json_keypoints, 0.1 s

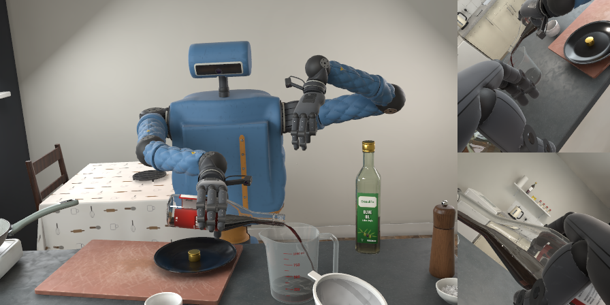R 810 19 1070, 64 -2 -77, 77 7 63, 42, tips 17 11 122, 26 74 124, 6 64 124, -14 68 120. L 439 241 1169, 0 0 -100, -94 34 0, 62, tips 16 -7 124, 27 -86 125, 6 -86 125, -13 -40 67. Camera 1842 123 1484, -97 -6 -23, -5 100 -6
{"right": {"points": [733.3, 22.2, 1163.1, 785.7, 17.2, 1050.8, 833.4, 21.8, 1090.0], "thumb": [17.1, 10.7, 122.4], "index": [26.0, 74.0, 123.8], "middle": [5.6, 64.2, 123.6], "ring": [-14.5, 67.9, 120.2]}, "left": {"points": [439.0, 241.3, 1289.3, 400.5, 254.9, 1169.2, 477.8, 226.5, 1169.4], "thumb": [16.4, -7.0, 123.7], "index": [27.1, -85.6, 125.0], "middle": [5.6, -85.9, 124.8], "ring": [-13.1, -40.0, 66.6]}}

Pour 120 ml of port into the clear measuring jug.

{"right": {"points": [731.4, 13.3, 1153.8, 790.4, 19.0, 1046.9, 826.1, 19.6, 1076.8], "thumb": [18.6, 35.8, 119.3], "index": [27.0, 60.4, 121.5], "middle": [5.6, 61.3, 122.5], "ring": [-16.5, 63.3, 119.4]}, "left": {"points": [438.7, 241.2, 1289.4, 400.2, 254.9, 1169.3, 477.5, 226.5, 1169.5], "thumb": [16.5, -7.0, 123.7], "index": [27.3, -85.6, 125.0], "middle": [5.6, -86.1, 124.8]}}
